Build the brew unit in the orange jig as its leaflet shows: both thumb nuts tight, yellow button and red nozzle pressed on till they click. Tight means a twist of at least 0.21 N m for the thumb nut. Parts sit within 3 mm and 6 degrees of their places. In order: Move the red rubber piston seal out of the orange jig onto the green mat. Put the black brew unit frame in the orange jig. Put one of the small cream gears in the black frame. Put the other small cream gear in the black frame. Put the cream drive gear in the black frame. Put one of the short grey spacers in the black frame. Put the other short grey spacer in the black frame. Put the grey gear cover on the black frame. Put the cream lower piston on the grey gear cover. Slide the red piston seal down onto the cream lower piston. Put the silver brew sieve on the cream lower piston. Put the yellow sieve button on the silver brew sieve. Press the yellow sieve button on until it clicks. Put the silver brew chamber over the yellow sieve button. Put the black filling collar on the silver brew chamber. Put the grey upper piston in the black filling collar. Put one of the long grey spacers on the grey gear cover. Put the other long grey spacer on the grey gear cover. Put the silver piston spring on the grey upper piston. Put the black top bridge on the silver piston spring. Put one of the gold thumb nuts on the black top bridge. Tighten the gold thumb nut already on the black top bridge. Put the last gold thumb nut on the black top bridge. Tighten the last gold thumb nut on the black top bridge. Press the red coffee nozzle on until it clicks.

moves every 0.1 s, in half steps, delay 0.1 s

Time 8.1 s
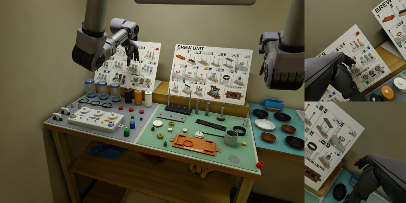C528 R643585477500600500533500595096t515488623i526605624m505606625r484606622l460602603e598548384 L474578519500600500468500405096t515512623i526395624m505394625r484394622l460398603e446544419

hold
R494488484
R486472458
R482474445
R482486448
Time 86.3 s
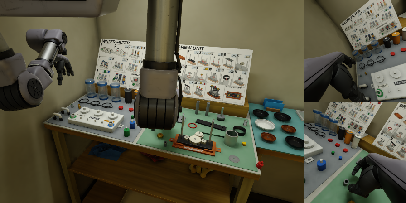C528 R508630442474597501511502599014t515526625i522566626m505544574r489540566l473537559e504554343 L400583464500600500497500400096t515512623i526395624m505394625r484394622l460398603e414554364

R479528498
R483534499
R496530501
R501518501
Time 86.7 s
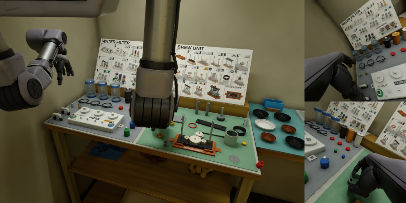C528 R505636441474597501511502599014t515526625i522566626m505544574r489540566l473537559e502554346 L399583464500600500497500400096t515512623i526395624m505394625r484394622l460398603e414554364

R500508500
hold
hold
Rt500504500i500498500
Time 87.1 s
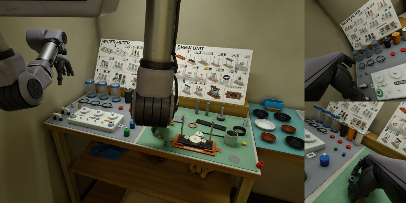C528 R505638442475597501511502599014t515526625i522566626m505544574r489540566l473537559e502554346 L400583464500600500497500400096t515512623i526395624m505394625r484394622l460398603e414554364

Rt500507500i499495500
hold
Rt500506500i499495500
Rt500505500i499495500
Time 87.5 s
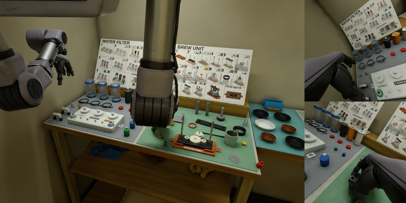C528 R505637442475597501511502599004t515533625i522561626m505544574r489540566l473537559e502554346 L400583464500600500497500400096t515512623i526395624m505394625r484394622l460398603e414554364

Rt500505500i499494500
Rt501505498i500495498
Rt501511496i499490496m500500497r500500498l500500498
Rt503517493i499484492r500500497
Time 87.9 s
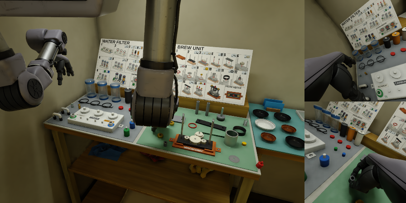C528 R505637442475597501511502599002t514535624i522559626m505544573r489540565l473538559e502554346 L399583464500600500497500400096t515512623i526395624m505394625r484394622l460398603e414554364

Rt503517494m500500497r500500497l500500497
Rt504517494i499483493m500500497r500500497
Rm500500497r500500497l500500498
Rm500500497r500500497l500500498
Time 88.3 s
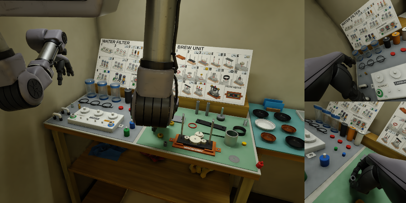C528 R505637442475597501511502599000t513536624i521559625m505544569r489540561l473538556e502554346 L399583464500600500497500400096t515512623i526395624m505394625r484394622l460398603e414554364

Rm500500497r500501497l500500498
hold
R500496500m500500497r500501498l500501498
R500478500
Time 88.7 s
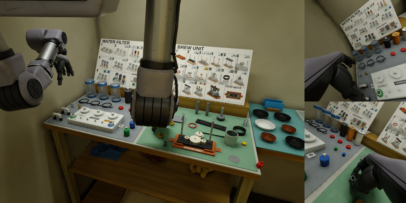C528 R505637442475597501511502599000t513536624i521558625m505544566r488541558l473538554e502554346 L399583464500600500497500400096t515512623i526395624m505394625r484394622l460398603e414554364

R500454500t505517494m500501497r500501498l500501498
R500430500
R501414499
R512412492499502501500r500501499l500501499
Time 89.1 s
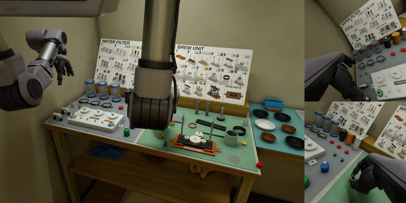C528 R505623441475597502512501599001t514536624i521559625m505545563r488542556l473539552e500553341 L399583464500600500497500400096t515512623i526395624m505394625r484394622l460398603e414554364

R525416483499504501500
R545430469500508500500
R563448456500510500500
R571456451500510500500
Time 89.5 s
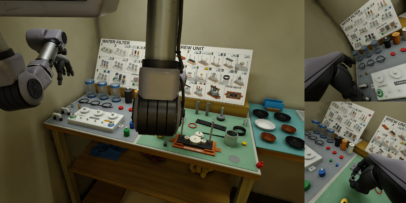C528 R514607435475597503517502599001t514536624i521559625m505545563r488543555l472540551e508550331 L399583464500600500497500400096t515512623i526395624m505394625r484394622l460398603e414554364

R576458449500512500500
R576460449500512500500
R571464451500512500500
R555480460500510500500
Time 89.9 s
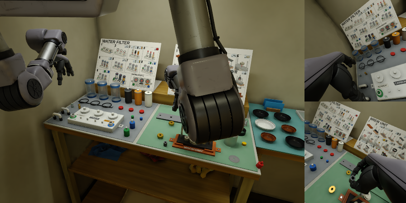C528 R530598424475597505526502597001t514536624i521559625m505545563r488543555l472540551e532540317 L400583464500600500497500400096t515512623i526395624m505394625r484394622l460398603e414554364

R542496469500506500500
R523502484
R509502495
hold
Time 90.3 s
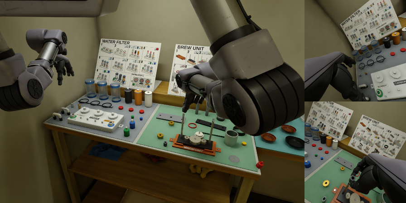C528 R536598420475597506528502596001t514536624i521559625m505545563r488543555l472540551e542533314 L400583464500600500497500400096t515512623i526395624m505394625r484394622l460398603e414554364

hold
R499506499499502499500
R499512499
R497514500
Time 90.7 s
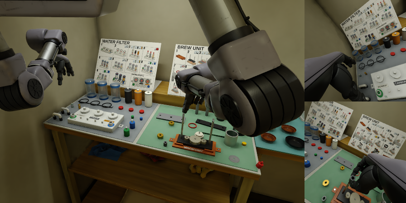C528 R536599420476597505529502596001t514536624i521559625m505545563r488543555l472540551e541534314 L399583464500600500497500400096t515512623i526395624m505394625r484394622l460398603e414554364

R500512500t506517494l500501500
hold
hold
hold
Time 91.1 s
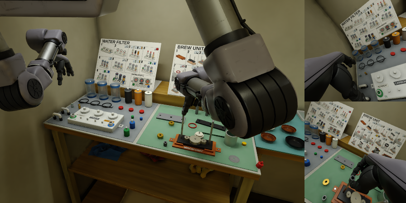C528 R536601420476597505529502596001t515535624i521559625m505545563r488543555l472540551e539535314 L400583464500600500497500400096t515512623i526395624m505394625r484394622l460398603e414554364

R500524500
R500550500
R497562500
R500562500
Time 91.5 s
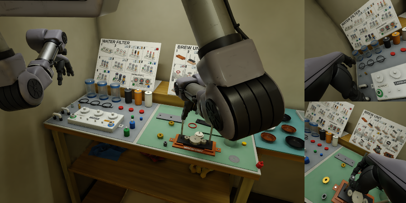C528 R536610420476597505529502596001t515535624i521559625m505545563r488543555l472541551e535538316 L399583464500600500497500400096t515512623i526395624m505394625r484394622l460398603e414554364

R500562500
R500560500
R500560500
R500560500
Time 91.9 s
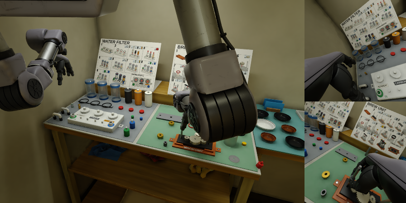C528 R536623420476597505529502596001t515535624i521559625m505545563r488543555l472541551e529543321 L400583464500600500497500400096t515512623i526395624m505394625r484394622l460398603e414554364

R500548500
R500536500
R500520500
R500510500t503513496i499487495
